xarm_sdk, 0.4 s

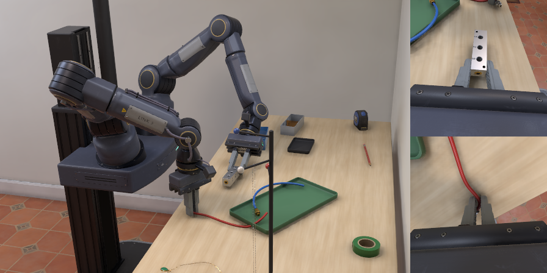R 384 -385 15, 0 -1 -100, -50 -87 1, 8. L 445 -138 27, -10 -84 -53, -99 11 0, 25. Camera 818 -1571 734, -29 88 -37, 96 29 -4
right.set_servo_cartesian([384.0, -384.6, 14.6, 179.7, -0.2, -30.0])
right.set_gripper_position(61)
left.set_servo_cartesian([445.4, -138.4, 26.9, 180.0, -58.2, -96.4])
left.set_gripper_position(190)

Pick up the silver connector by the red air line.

right.set_servo_cartesian([383.8, -384.7, 14.7, 179.7, -0.2, -30.0])
right.set_gripper_position(1)
left.set_servo_cartesian([445.7, -137.9, 17.1, 180.2, -58.2, -96.7])
left.set_gripper_position(0)
